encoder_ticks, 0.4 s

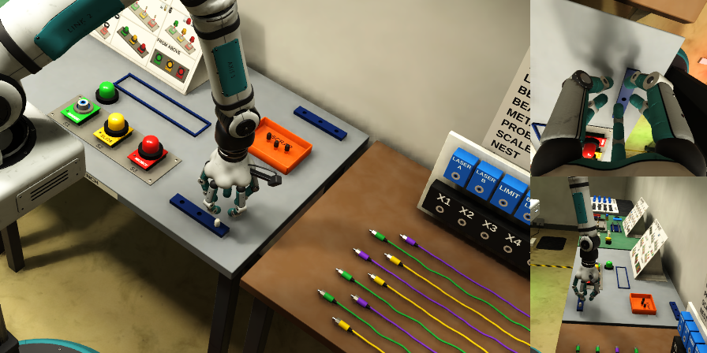R joints 24 49 114 1 16 -168, 467 -182 69, 0 0 -100, -80 60 0, 38, tips 0 -27 146, 26 -8 146, 16 22 146, -16 22 147, -25 -8 147. Torso joints 881. Base. Camera -356 -773 1214, 59 36 -72, 63 -77 13
2324,2610,3350,2057,2229,136,38,0,-27,146,26,-8,146,16,22,146,-16,22,147,-25,-8,147,881,0,0,2048

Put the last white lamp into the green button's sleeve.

2343,2599,3386,2036,2207,154,38,0,-27,147,26,-8,147,16,22,146,-16,22,147,-25,-8,147,881,0,0,2048
